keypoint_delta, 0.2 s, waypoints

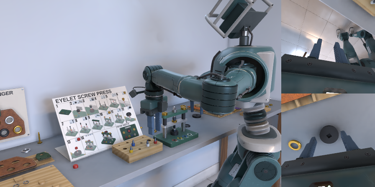R 361 502 1630, 2 100 1, 61 -1 -79, 69. L 44 342 895, 1 100 1, 61 -1 80, 35. Base. Camera 540, -1 22 98, 100 3 0

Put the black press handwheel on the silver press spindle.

R502503502501500500500500500 L497500491500500501502500499 B500500500
